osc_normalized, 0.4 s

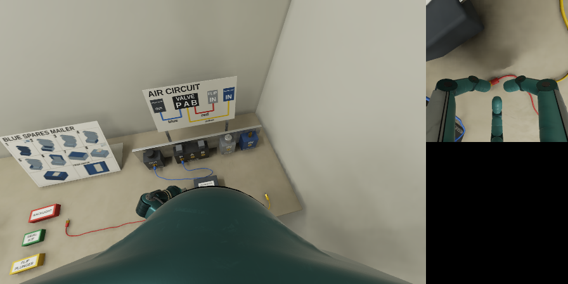R 281 178 841, 6 1 -100, -67 74 -3, 26, tips 0 -21 137, 19 11 137, -19 11 137. Base. Camera 99 -1 1673, 53 0 -85, -1 -100 0

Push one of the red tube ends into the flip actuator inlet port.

[0.008, 0.012, -0.245, 0.014, -0.051, -0.001, 0.64, 0.000, 0.000, 0.000, 0.000, 0.000, 0.000, 0.000, 0.000, 0.000, 0.000, 0.000, 0.000]
